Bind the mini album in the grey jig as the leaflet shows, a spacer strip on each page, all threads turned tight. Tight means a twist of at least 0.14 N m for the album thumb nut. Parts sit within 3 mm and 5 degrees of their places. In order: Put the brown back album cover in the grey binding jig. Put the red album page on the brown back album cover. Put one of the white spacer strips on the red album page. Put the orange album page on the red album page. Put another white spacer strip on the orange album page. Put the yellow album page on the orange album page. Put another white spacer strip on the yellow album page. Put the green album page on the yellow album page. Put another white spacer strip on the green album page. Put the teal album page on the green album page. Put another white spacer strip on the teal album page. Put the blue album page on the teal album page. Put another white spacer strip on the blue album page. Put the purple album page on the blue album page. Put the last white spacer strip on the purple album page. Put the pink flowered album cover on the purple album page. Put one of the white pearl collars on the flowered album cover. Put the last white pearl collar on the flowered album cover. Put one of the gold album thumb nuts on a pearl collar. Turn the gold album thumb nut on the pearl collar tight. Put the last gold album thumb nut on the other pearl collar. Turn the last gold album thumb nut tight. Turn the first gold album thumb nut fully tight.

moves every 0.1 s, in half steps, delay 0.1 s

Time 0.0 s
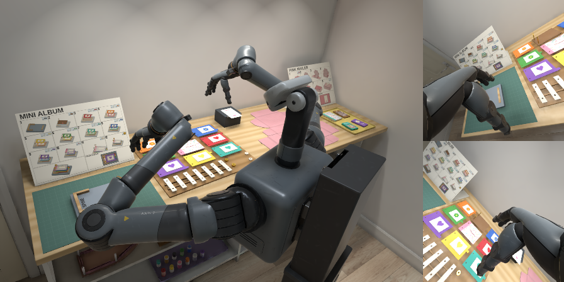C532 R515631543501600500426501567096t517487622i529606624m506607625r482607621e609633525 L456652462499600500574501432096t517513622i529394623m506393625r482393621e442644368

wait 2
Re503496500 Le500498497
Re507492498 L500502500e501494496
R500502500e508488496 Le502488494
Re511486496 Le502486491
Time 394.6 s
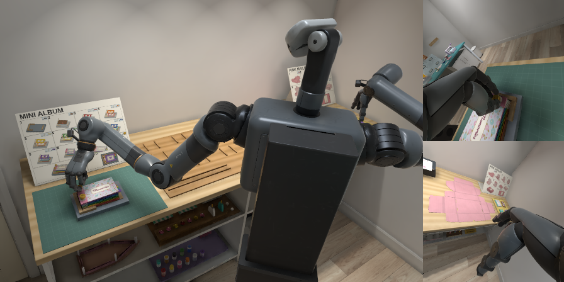C532 R662631525500600499521501598096t517487622i529606623m506607625r482607621e694612424 L387693463500600500522500597010t517466623i525439624m506439624r487460562e471663447

L500502500500574500500
L500502500502602501500i500502500
L499502502502612501500t499495499r500500501e540516383
L498504503500612500500t497495499i500504499m500500499
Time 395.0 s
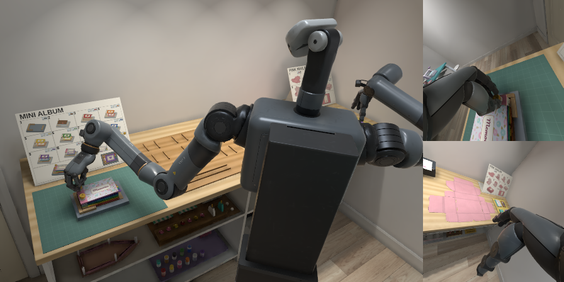C532 R662631525500600499521501598096t517487622i529606623m506607625r482607621e694612424 L387693463500600500563500578010t520466623i525438624m506441624r487459562e476667435

L498506503500614500500
L499506502500584500500t498496499m500501500e519484417
L501504503502540501500
L498504503502510501500
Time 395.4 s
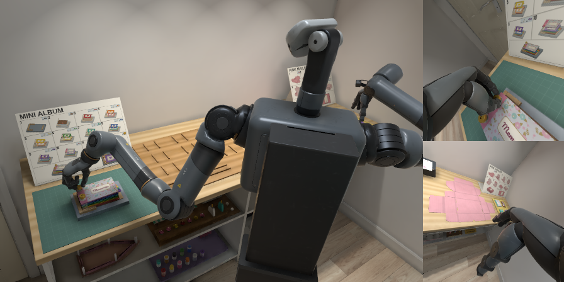C532 R662631525500600499521501598096t517487622i529606623m506607625r482607621e694612424 L388694463500600499599500514009t519465623i525439624m506441624r487459562e482666413

hold
Li500501500
L500506500t499498499i500499500
Lt501500500m500500499
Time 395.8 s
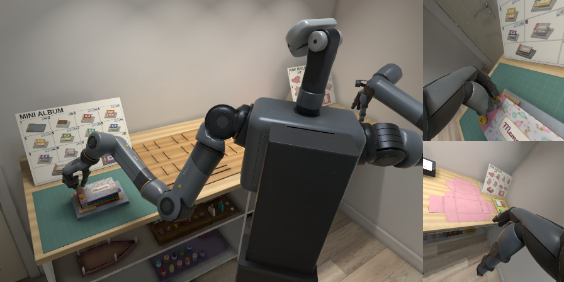C532 R662631525500600499521501598096t517487622i529606623m506607625r482607621e694612424 L387694464500600500600500509009t517465623i525441624m506440624r487459562e482665412

Lt500501500i500499500m500499500
Lt500502500i500498500m500498500
Lt500503500i500497500m500497500
Lt500504500i500496500m500496500
Lt499507500i500495500m500494500r500500502
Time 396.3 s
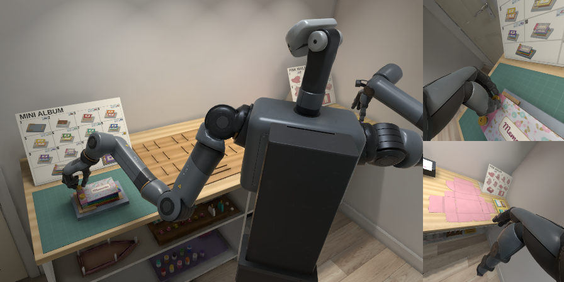C532 R662631525500600499521501598096t517487622i529606623m506607625r482607621e694612424 L387694464500600500600500509013t518467623i525439624m506438624r487459562e482665412

Lt499507501i500496501m500495501r500501503
Lt499504501m500498501r500501503
Lt500501500r500500502
L500500500500472500500t500499500
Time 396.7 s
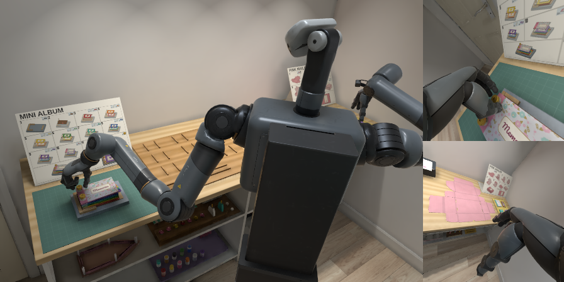C532 R662631525500600499521501598096t517487622i529606623m506607625r482607621e694612424 L387694464500600500600500509026t517475624i525433625m506432625r487460565e482665412

L501502498500426500500r500500501
L500502500500396500500
L498500503500390500500e464502610
L499500502498388499500i500499500
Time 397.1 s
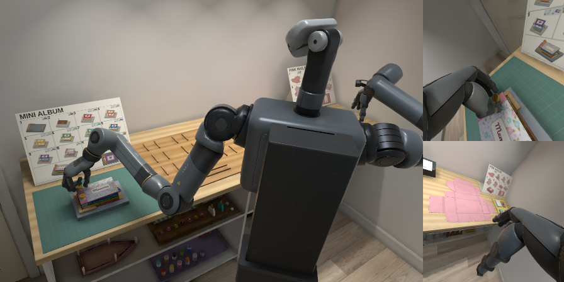C532 R662631525500600499521501598096t517487622i529606623m506607625r482607621e694612424 L387694463500600501585500553024t517474624i525433625m506433625r487460566e480668425

L499498497498388499500
L501496498498418499500
L500498500498462499500
hold
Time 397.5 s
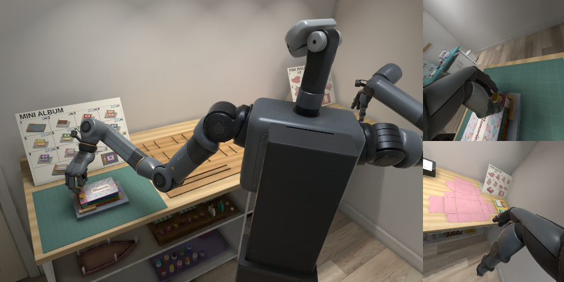C532 R661631526500600499521501598096t517487622i529606623m506607625r482607621e694612424 L387694463500600500526500596025t517474624i525432625m506433625r487460566e472664447

L501498498
hold
L500502500
L498504499t500499500i500501500m500501500
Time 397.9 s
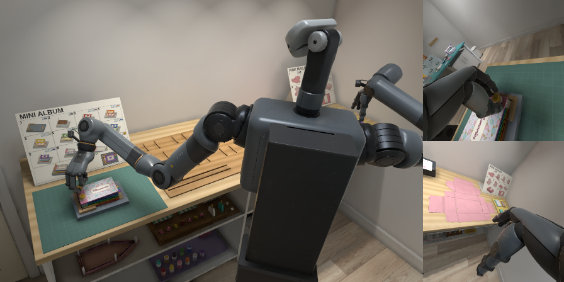C532 R662631525500600499521501598096t517487622i529606623m506607625r482607621e694612424 L387694463500600500523500597025t517474624i525432625m506433625r487460566e471663448

Lt500494500i499505500m500505500
L499500497m500505500
Lt500494500i499506500m500505500
Lt500499500i499506500m500506500
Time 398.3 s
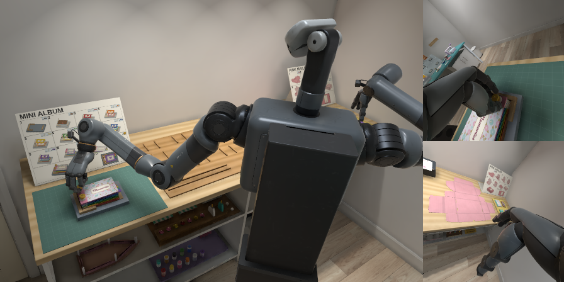C532 R661631525500600499521501598096t517487622i529606623m506607625r482607621e694612424 L387694463500600499523500597017t517470624i525436625m506437625r487460566e471663448

Li500501500m500505500
Lt500500499m500506499
Lt500491498i500505499m500502499
Lt501482495i499510497m500505497r500500497
hold
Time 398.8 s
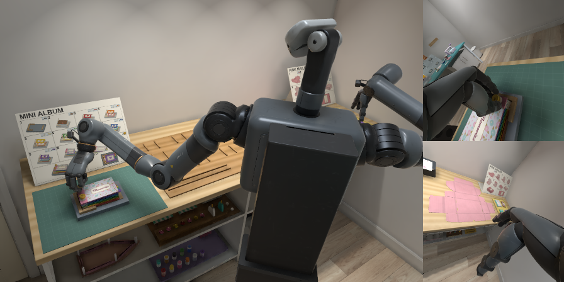C532 R661631525500600499521501598096t517487622i529606623m506607625r482607621e694612424 L387694463500600499523500597013t517469624i525439625m506442625r487460566e471663447

Lt502482495i499510497m500506497r500500497
Lt503482494m500507496r500500497
Lr500500497
Lr500500497
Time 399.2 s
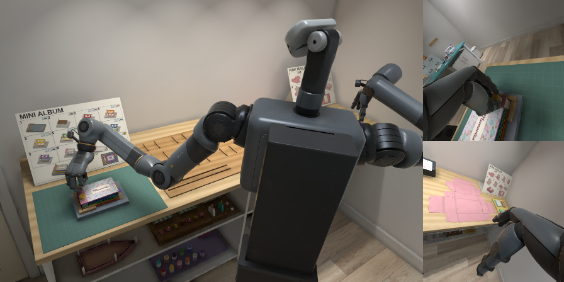C532 R661631525500600499521501598096t517487622i529606623m506607625r482607621e694612424 L387694463500600499523500597011t516468624i525439625m506441624r487460562e471663448

Li499511496r500500497
hold
L500500500502502501500r500499498
L500500500502536501500
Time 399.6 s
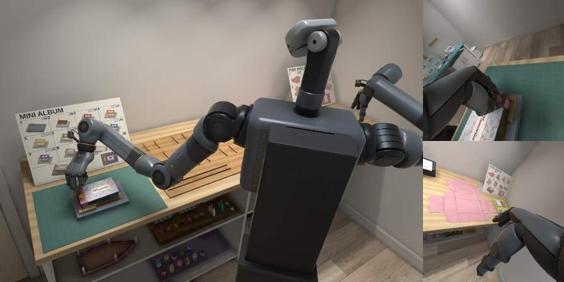C532 R661631525500600499521501598096t517487622i529606623m506607625r482607621e694612424 L387694463500600500523500597011t516468624i525439625m506441624r487460559e471663447

L500500500500582500500e531526416
L501500498500606500500t502482494r500499499
L501500498500610500500t500480493i499513496m500508497
L497500501499612502500t497477492i499515495r500499499e533498386
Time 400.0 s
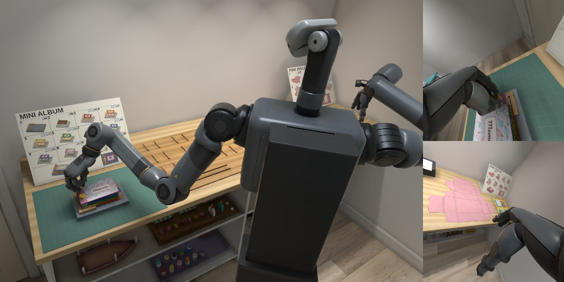C532 R662631525500600499521501598096t517487622i529606623m506607625r482607621e694612424 L387695463501600500574500567010t523467624i525438625m506444623r487458557e477668433

L496500502501610503500t494476491i499517494r500499499
L499500502502574501500m500501500
L497500501502532501500i498519493
Lt499480492m500499500
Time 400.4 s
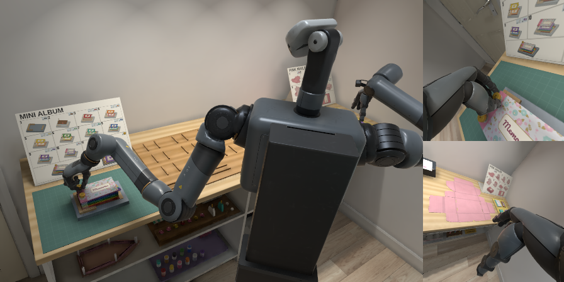C532 R662631525500600499521501598096t517487622i529606623m506607625r482607621e694612424 L388695462500600500599500510006t516465623i525436626m506448622r486457556e483666413

Lt503485495i499517494m500496501
Lt505483494i499518493m500497501
L499500502t504485495i499516495m500499501
Lt501493498i499507498m500501500
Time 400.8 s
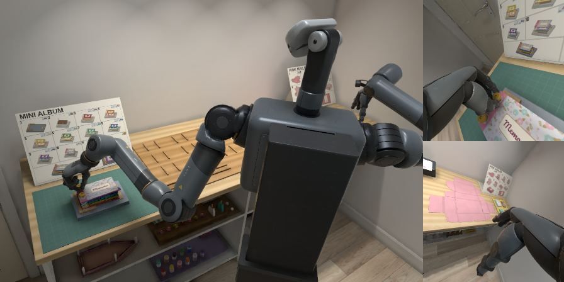C532 R662631525500600499521501598096t517487622i529606623m506607625r482607621e694612424 L387695462499600500600501509007t515465623i525437626m506446622r486457556e483666412

Lt499500500i500499500
Lt500501500i500499500m500500499
Lt500501500i500498500m500499500
Lt500501500i500498500m500498500
Lt500504499i500496499m500494500r500500501
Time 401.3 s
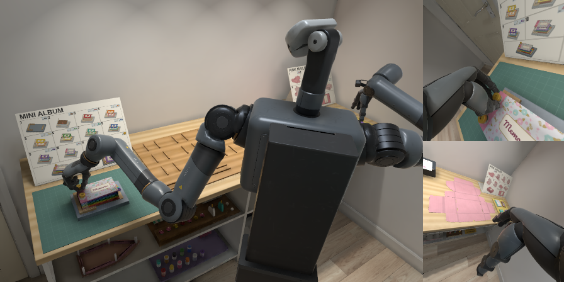C532 R662631525500600499521501598096t517487622i529606623m506607625r482607621e694612424 L387695462500600500600500509011t514467623i525434626m506446622r486457556e483666412

Lt502508500m500487501r500501505
Li500498499m500485502r500503506
Lt502503501i500501500m500487502r500502507
L500500500498496499500m500497501r500501505
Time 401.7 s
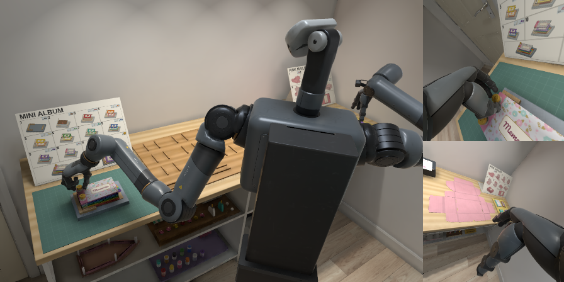C532 R662631525500600499521501598096t517487622i529606623m506607625r482607621e694612424 L387695463499600500600501509024t515473623i526431625m506435623r487459561e483666412

L498500499501462498500i500501500m500502501r500500504
L498500499501418498500e483514577
L499500502500394500500t501500500m500502500
L500500504498388499500
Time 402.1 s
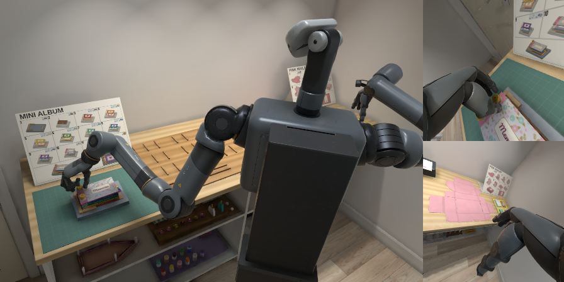C532 R662631525500600499521501598096t517487622i529606623m506607625r482607621e694612424 L387695463500600501588499547025t516474624i525432625m506432625r487460566e480668426

L500500500498386499500
L501498498498390499500t500498500i500503500m500502500e455470606
L501498498498426499500t500495500i499506500m500505500
L501498498498470499500t500495500
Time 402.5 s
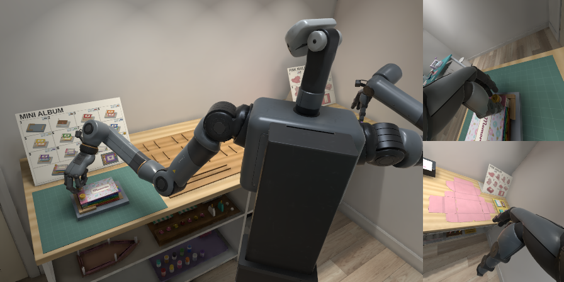C532 R662631526500600499521501598096t517487622i529606623m506607625r482607621e694612424 L387694463500600500535500594024t517474624i525433625m506433625r487460566e473665444

Lt500495500i499506500m500505500
Lt500499500i499506500m500505500
Li500501499m500505500
Lt500500499m500505500
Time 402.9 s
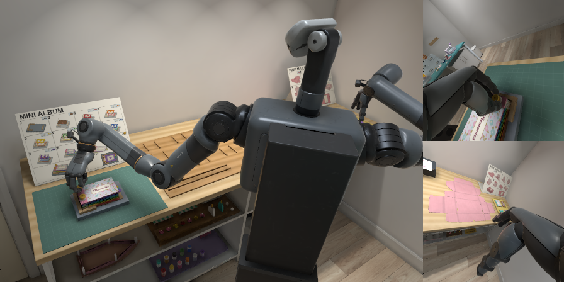C532 R662631525500600499521501598096t517487622i529606623m506607625r482607621e694612424 L387694463500600500522500598015t517470624i525438626m506439625r487460566e471663447

Lt500497499i500502499m500501500
Lt501489497i499508498m500503498r500500499
Lt502482495i499511497m500506496r500500497
L502500501500504500500t502481494i499511497m500507496
L500500500502538501500t502482495r500500497
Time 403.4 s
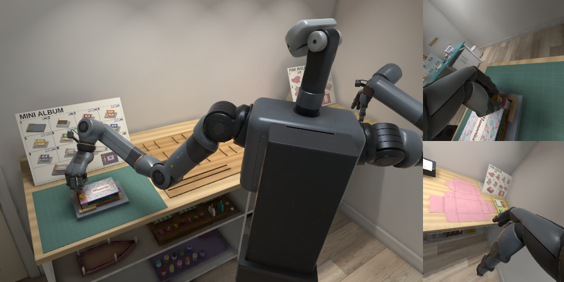C532 R661631525500600499521501598096t517487622i529606623m506607625r482607621e694612424 L387694463500600500522500597012t517469623i525440625m506442624r487460565e471663447

L500500500502580501500i499511497m500507497r500500497
L501500498499604502500t501482494i499512496m500507497e541524393
L498500499499612502500t500480493i499514495m500508496r500500497
L497502501500612500500t497478492i499516494
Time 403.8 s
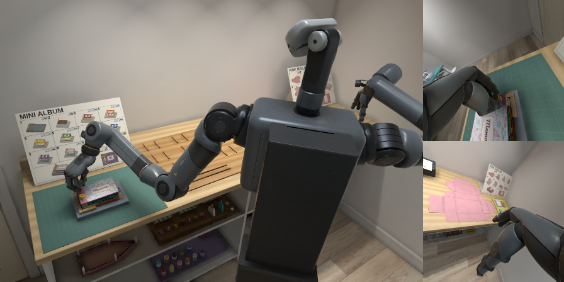C532 R662631525500600499521501598096t517487622i529606623m506607625r482607621e694612424 L387695463500600499574500567010t522468624i525439626m506445623r487460561e480668427

L497502501500610500500t494477491m500505497r500499497e524486390
L499500502502574501500i498519493m500501500
L499500502502528501500r500499498
hold
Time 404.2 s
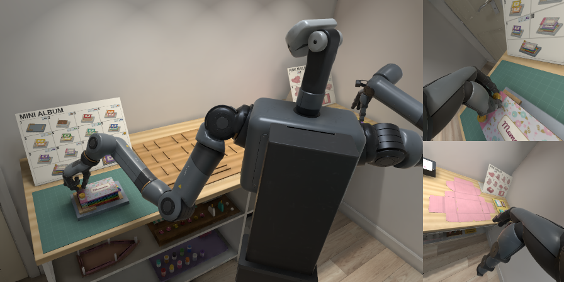C532 R662631525500600499521501598096t517487622i529606623m506607625r482607621e694612424 L388695463500600499599500512008t520467623i525437626m506448622r487459558e483666412

hold
Lt503480493i498520492r500499499
L499500502
Lt503484495i499517494
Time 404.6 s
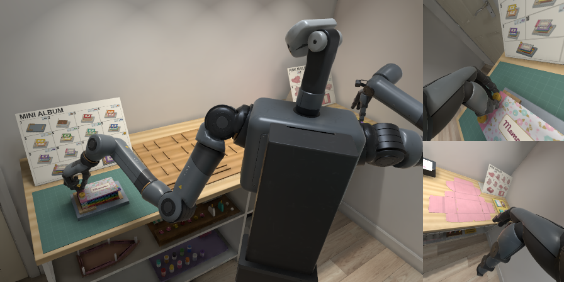C532 R662631525500600499521501598096t517487622i529606623m506607625r482607621e694612424 L387695463500600500600500510006t514465622i525437626m506449621r487458557e483666412

Lt501494498i500506498
Lt500500499i500499500m500499500r500501501
L499500502500502500500t500501500i500499500m500498500
Lt500501500i500499500m500497500
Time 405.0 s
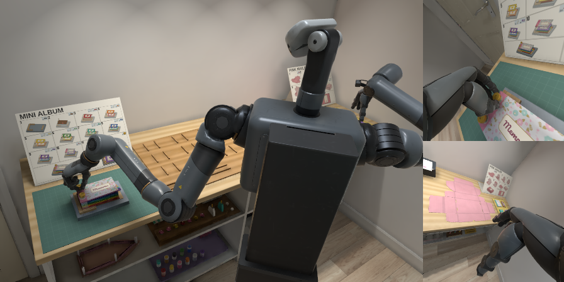C532 R662631525500600499521501598096t517487622i529606623m506607625r482607621e694612424 L387695463500600500600500510008t514467622i525435626m506448621r487458557e483666412

Lt500502500i500498500m500496501
Lt500505500i501495499m500492501r500500501
Lt502509500i501494499m500485502r500501505
Li500497499m500483502r500501505
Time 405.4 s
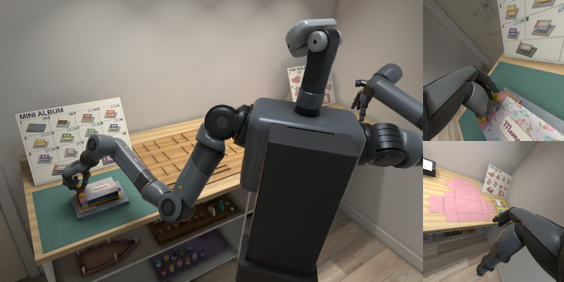C532 R662631525500600499521501598096t517487622i529606623m506607625r482607621e694612424 L387695463500600500600500509014t514469623i525433626m506444622r487458558e483666412

Lt502503501m500487502r500501506
L500498500t501501501i500499500m500496501r500500505
L501488498t501506501i501494500m500495501
L502478497t501512500i501489500m500491500r500500502
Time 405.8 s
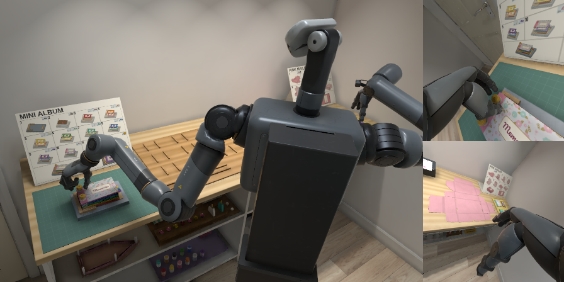C532 R662631525500600499521501598096t517487622i529606623m506607625r482607621e694612424 L387695463500600500600500509031t516476623i526430625m506428624r487460565e483666412

L498466487500512500500t500516500i501486500m500486500
L497456475500528500500
L498450458500534500500
L496450446500536500500i500498500
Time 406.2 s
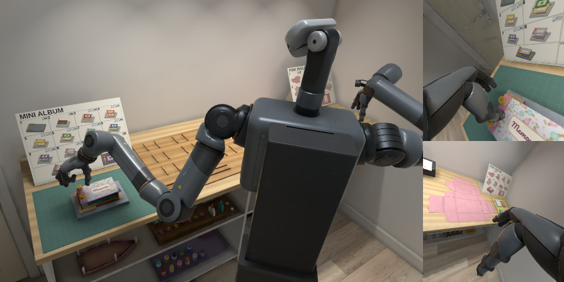C532 R662631526500600499521501598096t517487622i529606623m506607625r482607621e694612424 L387688460500600500600500499058t516491624i527416625m506415624r487460566e482663408

L496452439500536500500
L496456439498536499500
L496462446500536500500
L497470456500536500500
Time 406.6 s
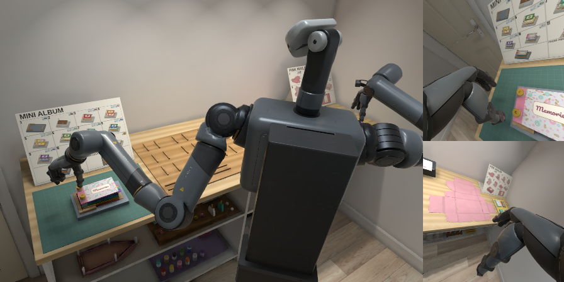C532 R662631525500600499521501598096t517487622i529606623m506607625r482607621e694612424 L386678447500600499596500473063t516493624i527414625m506414624r487460566e483656395

L497478467500536500500
L497484479501534498500
L499492490501522498500
hold
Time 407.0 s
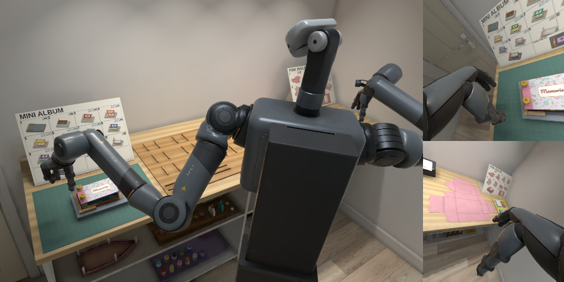C532 R662631525500600499521501598096t517487622i529606623m506607625r482607621e694612424 L386673439500600500585500448063t516493624i527414625m506414624r487460566e482650388

L500500500
hold
hold
hold
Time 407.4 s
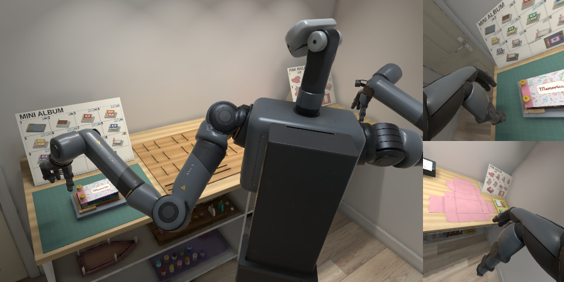C532 R662631525500600499521501598096t517487622i529606623m506607625r482607621e694612424 L385673439500600500584500445063t516493624i527414625m506414624r487460566e482649388

hold
hold
hold
hold
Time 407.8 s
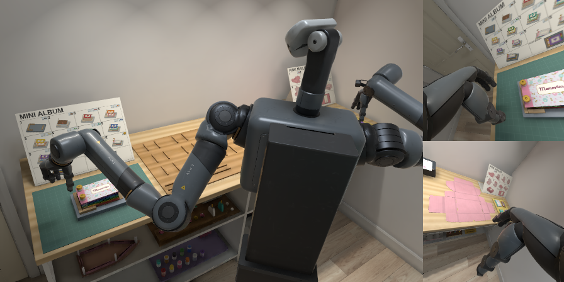C532 R662631525500600499521501598096t517487622i529606623m506607625r482607621e694612424 L385673439500600500584500445063t516493624i527414625m506414624r487460566e482649388

done
